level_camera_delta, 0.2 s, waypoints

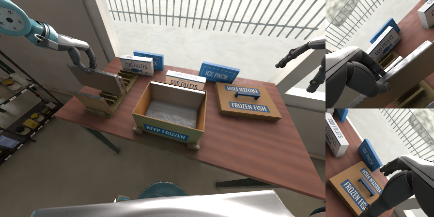R 400 202 277, 0 100 0, -6 0 100, 96, tips 15 -12 123, 21 106 124, 4 106 125. L -294 258 393, 0 100 0, -33 0 -94, 11, tips 15 -32 124, 22 -58 125, 4 -59 125. Base. Head -4 53. Camera 460, 0 80 60, 100 0 0

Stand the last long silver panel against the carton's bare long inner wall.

R499500500500500500500 L530460490499504501489t501488497i499509497m500503499 B500500500 E500499
